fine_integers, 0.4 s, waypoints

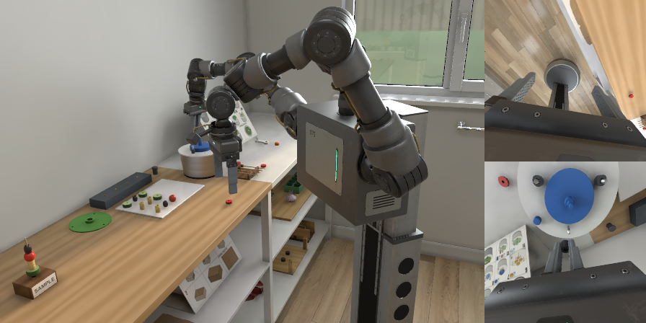R 318 -844 202, 9 -18 -98, 89 45 0, 14. L 453 56 300, 0 0 -100, 0 -100 0, 110. Base. Camera 757 1080 743, -30 -89 -34, -94 34 -4
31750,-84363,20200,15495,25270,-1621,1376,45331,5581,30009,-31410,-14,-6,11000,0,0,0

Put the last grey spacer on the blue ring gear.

32870,-84215,17491,16581,24546,-1653,0,45327,5597,30018,-31416,-14,7,11000,0,1,-6
